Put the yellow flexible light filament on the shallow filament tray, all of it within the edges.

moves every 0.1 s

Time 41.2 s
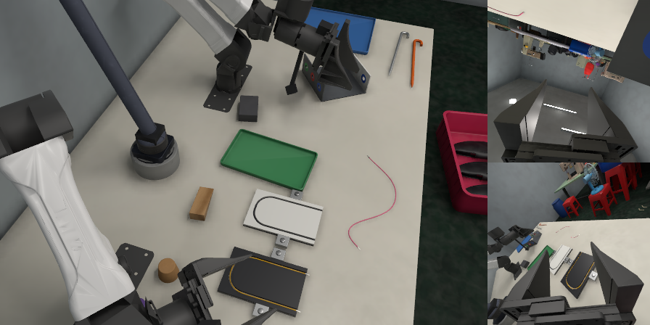C549 R503633318582526551544530415075 L563644446590516460540501592075

R500500500500500500460
R504503500496497500460
R511507499490493501460
R518511498482487501475
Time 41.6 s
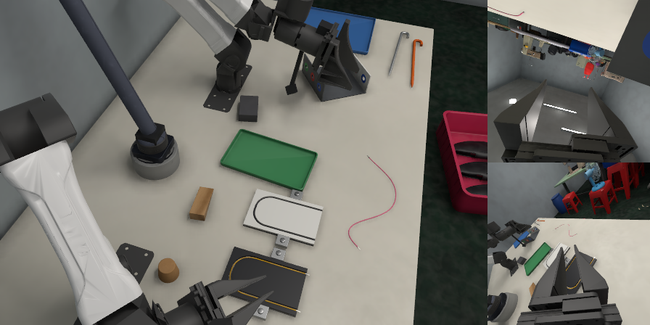C549 R505634318580529553547525416020 L563644446590516460540501592075

R523515498474481500500
R526520497468476499500
R526524496464472498500
R525525497463468498500
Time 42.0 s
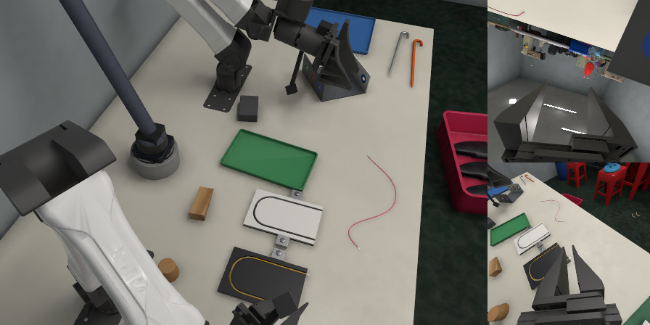C549 R515642317563552558571492430013 L563644446590516460540501592075

R522522499463466497500
R519521501462463496500
R515521502462460496500
R512521503463458496500
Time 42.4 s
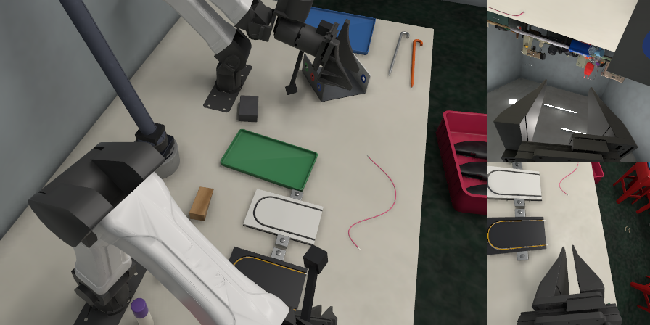C549 R525651317537581545592462494013 L563644446590516460540501592075

R508520504465458496500
R505519504466458496500
R502518505467458497500
R500516505469459499500
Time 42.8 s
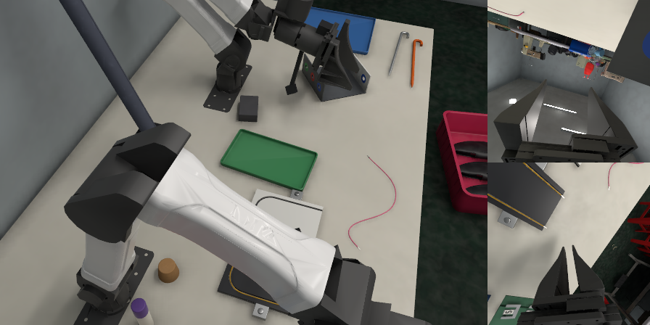C549 R528659318524595519573469560013 L563644446590516460540501592075

R498515504471462499500
R497513502475468499500
R496512502479473500500
R495508502485480501500
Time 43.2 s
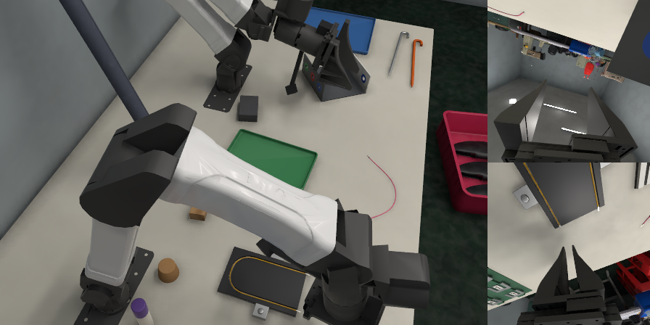C549 R529663319523597499545491589013 L563644446590516460540501592075

R495505502490486500500
R496502501494491500500
hold
hold
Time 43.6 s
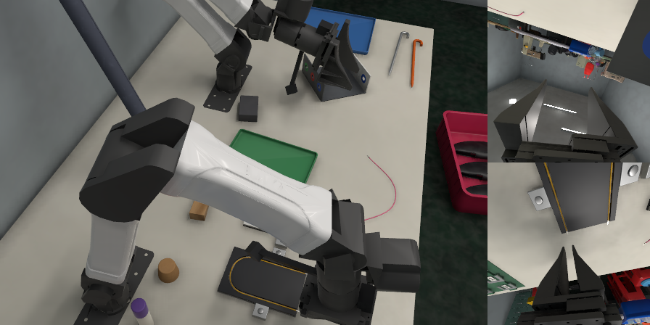C549 R528665320523597492533499594013 L563644446590516460540501592075

R499499501
hold
R499499500
hold
R498503502498498498500
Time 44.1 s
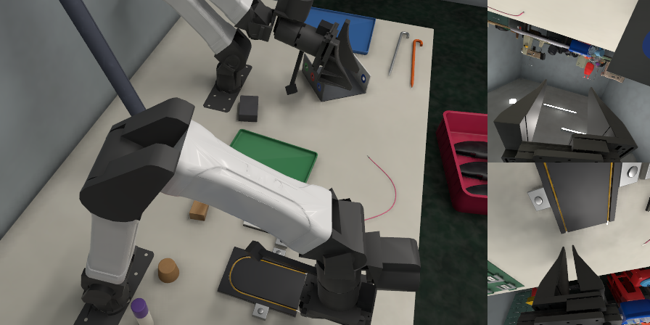C549 R528665320523597493533499594013 L563644446590516460540501592075

R496508504496497495500
R493511505
R493510504498499497500
R495507502
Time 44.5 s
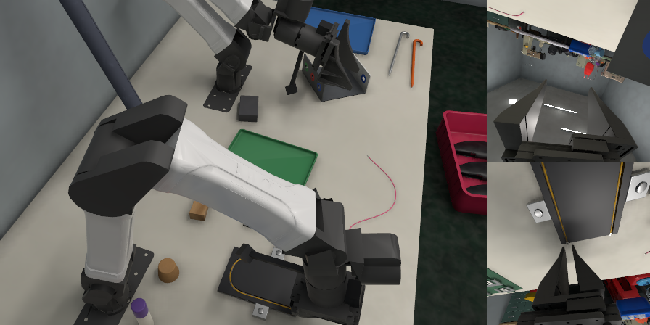C549 R526669322527596490531501595013 L563644446590516460540501592075

R497503501
R499501500
hold
hold
R499500501500500500487
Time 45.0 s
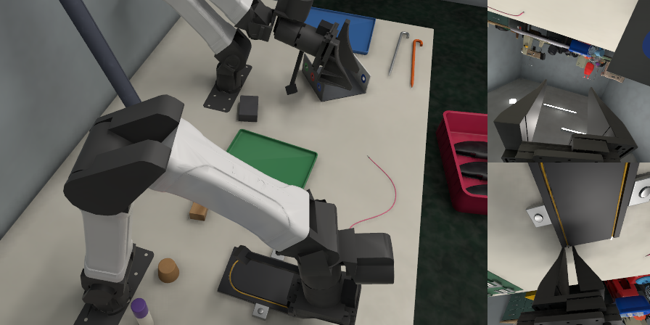C549 R525670322528595490531501595013 L563644446590516460540501592075

hold
hold
hold
R499499500
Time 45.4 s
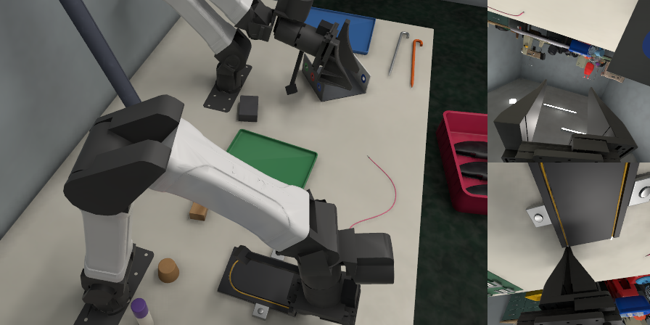C549 R525670322528595490531501595001 L563644446590516460540501592075

R499494500499500498500
R499488502499500496500
R497478502498501491500
R495471503497501488500
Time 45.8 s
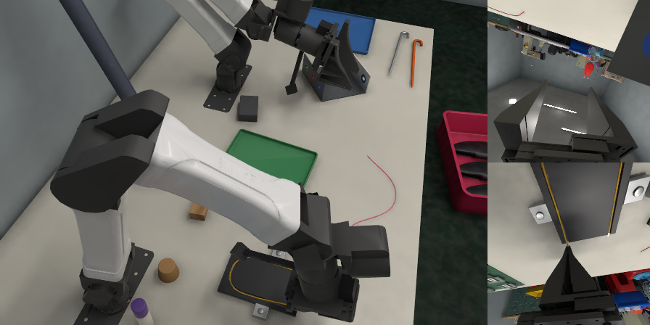C549 R525666322533594488531501595001 L563644446590516460540501592075

R491469503496501486500
R491474503496501486500
R493484502
R497494501499500496500
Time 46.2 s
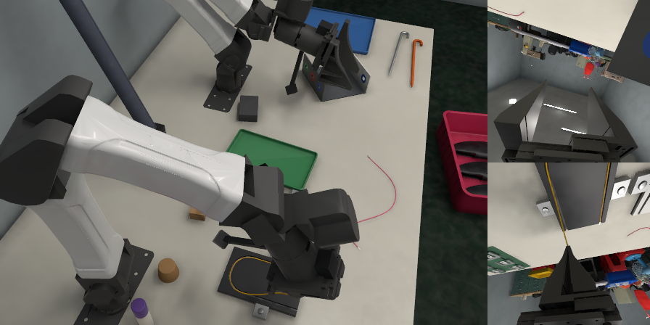C549 R521655323548586483532500595001 L563644446590516460540501592075

hold
hold
hold
hold
R497479501498500494500
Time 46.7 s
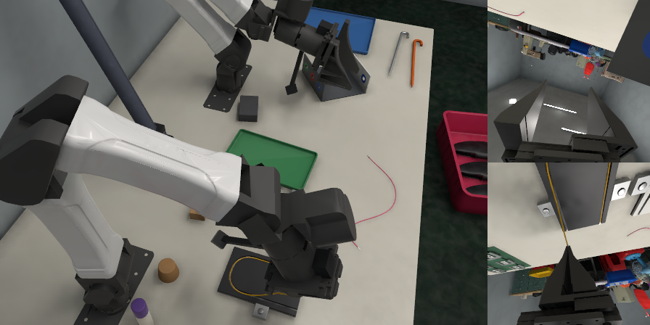C549 R521656323548586483532500595001 L563644446590516460540501592075

R492460503497500489500
R489446505496500486500
R488443506496500486500
R492443506495500486500
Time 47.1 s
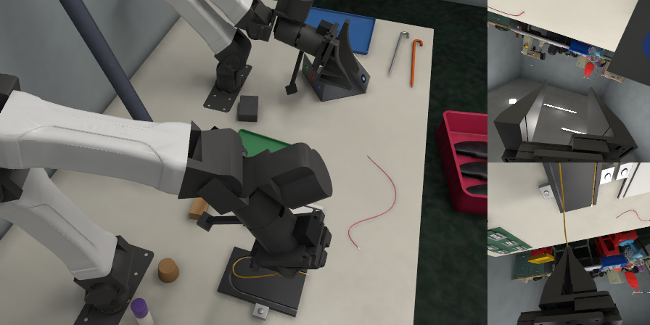C549 R518640325559578480532500595001 L563644446590516460540501592075

R496443505495499485500
R501442509496498486500
R504441514497497488500
R511439520498495492500
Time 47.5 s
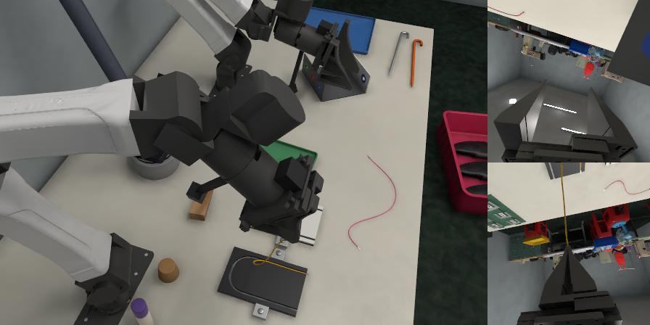C549 R517618328573564477530500595001 L563644446590516460540501592075

R516438525499494496500
R518441531499493498500
R515448537499492498500
R510463543499491498500
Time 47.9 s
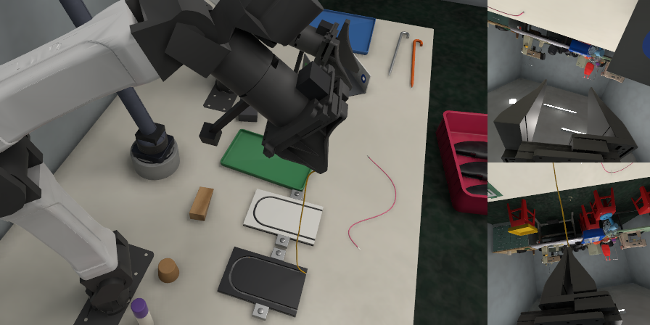C549 R525591341580557484520499598001 L563644446590516460540501592075

R508477549499490498500
R507490553499490498500
R506498554499489498500
R506500555499489497500
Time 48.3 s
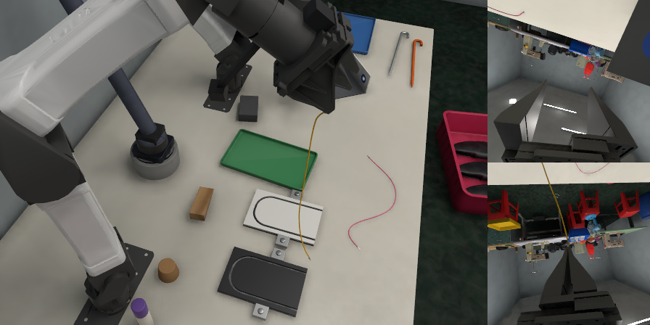C549 R528585359583555494508500600001 L563644446590516460540501592075

R507499554500489496500
R507499553501490496500
R505500549501490497500
R504499544501491497500
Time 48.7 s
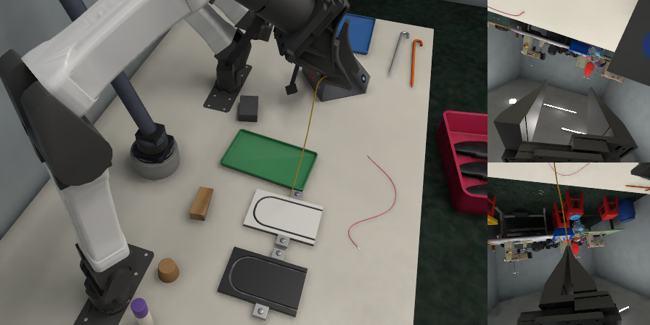C549 R531585382585551508491500600001 L563644446590516460540501592075

R504499538500492497500
R505498535500493497500
R504499531500494498500
R504499527501495498500
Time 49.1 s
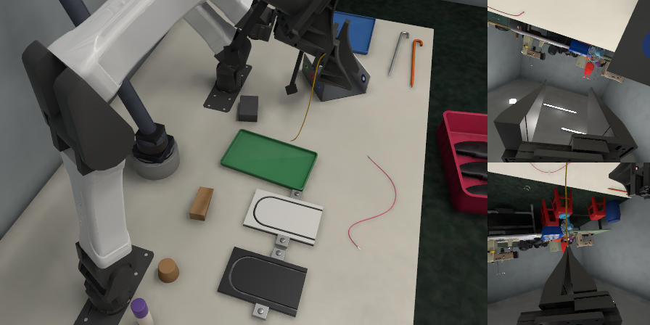C549 R532585396586549517481500598001 L563644446590516460540501592075

R504499522500496498500
R504499518500496498500
R503500515
R502500509
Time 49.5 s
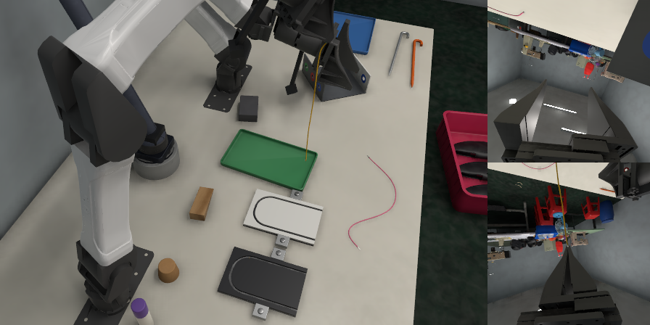C549 R533585403586547521476500597001 L563644446590516460540501592075

hold
hold
hold
hold
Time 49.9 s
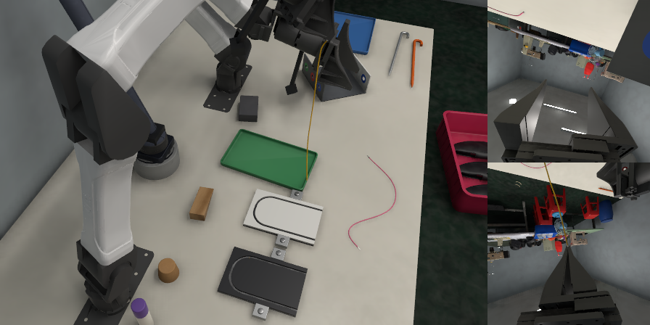C549 R534585404586547521476500597001 L563644446590516460540501592075

hold
hold
hold
hold
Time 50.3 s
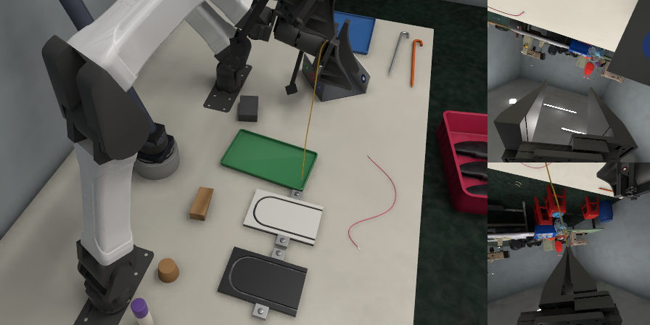C549 R534585404586547521476500597001 L563644446590516460540501592075

hold
hold
hold
hold
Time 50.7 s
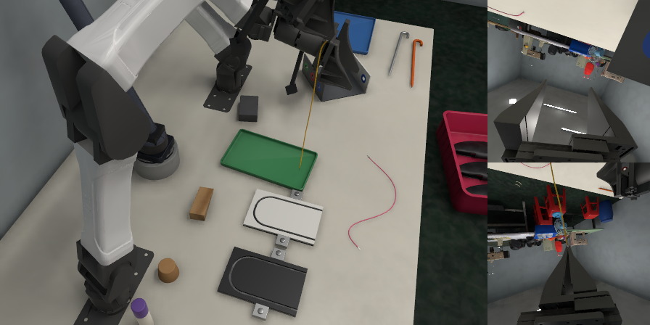C549 R534585404586547521476500597001 L563644446590516460540501592075

hold
hold
hold
hold
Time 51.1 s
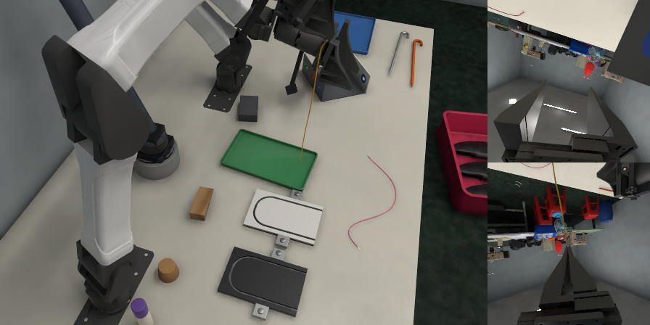C549 R534585404586547521476500597001 L563644446590516460540501592075

hold
hold
hold
hold
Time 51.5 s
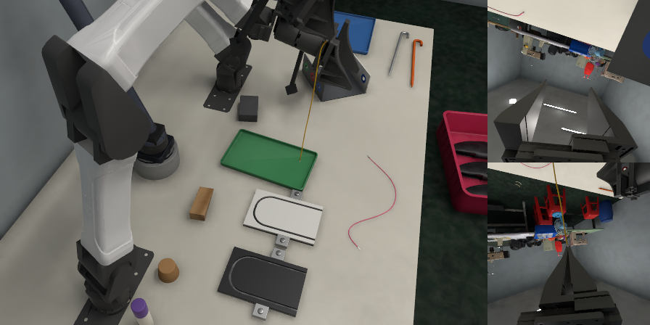C549 R534585404586547521476500597001 L563644446590516460540501592075

R498512503499499502500
R495524506499499504500
R487536512498499506500
R478538518498499507500
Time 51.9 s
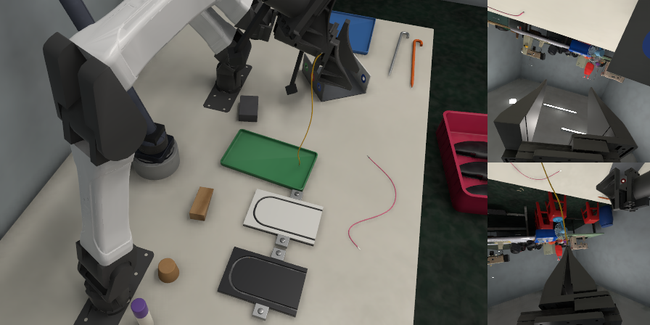C549 R532593406583551521475501597001 L563644446590516460540501592075

R470535523499499507500
R467530525500500507500
R467531524499500506500
R469536520498500506500
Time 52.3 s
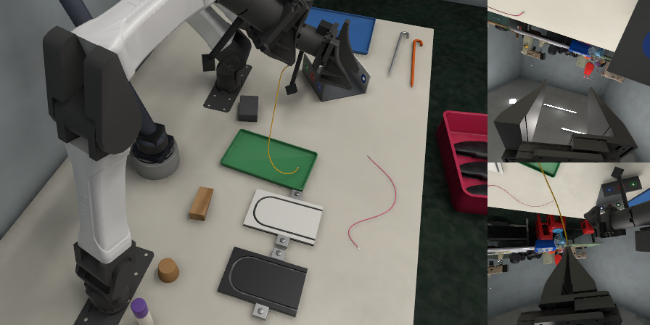C549 R519606416577559522474499597001 L563644446590516460540501592075

R471545512497501507500
R475550504497502507500
R483553495497503506500
R491550487499504505500
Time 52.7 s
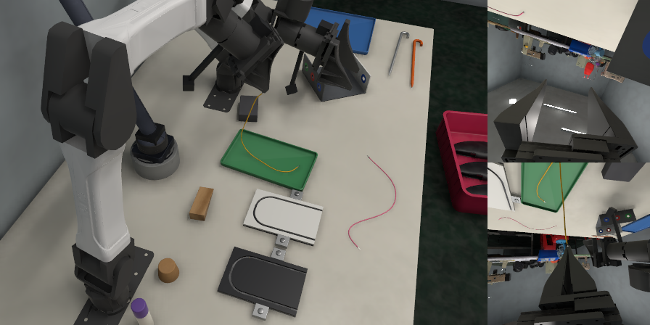C549 R509627418571568517476501597001 L563644446590516460540501592075

R502545481500506505500
R510543477500508506500
R519542474500510507500
R524542473500511509500
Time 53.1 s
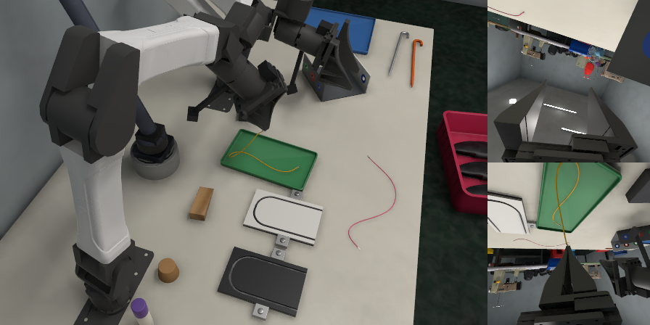C549 R512644410567574510486500599001 L563644446590516460540501592075

R528541476499512510500
R529540479499513510500
R526535483499512508500
R523527488500511507500
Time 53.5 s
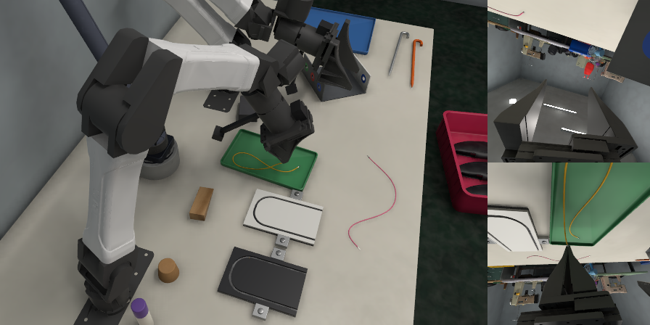C549 R523660401558581498502500600001 L563644446590516460540501592075

R518520492501508505500
R512515495501506503500
R507510496500504502500
R506506497
